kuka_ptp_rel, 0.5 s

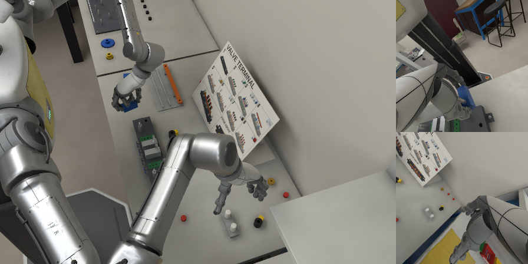R joints 33 85 -24 128 71 -84 32, 538 -433 369, -17 -26 -95, 95 20 -23, 104, tips 9 -10 133, 25 112 135, 6 113 135, -11 113 131. L joints 75 55 -96 128 110 -64 -93, 370 164 144, 1 0 -100, 98 22 1, 53, tips 13 -16 134, 26 -85 135, 7 -85 135, -11 -47 60. Torso joints 840. Base. Camera 295 -797 1221, 21 56 -80, 95 -32 2

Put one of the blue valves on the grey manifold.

R: PTP_REL {A1 0.07, A2 0.07, A3 0.07, A4 0.08, A5 0.12, A6 -0.08, A7 0.05}
L: PTP_REL {A1 4.26, A2 -16.49, A3 4.09, A4 -9.28, A5 3.96, A6 -2.90, A7 2.89}
L: GRIP(38.3)
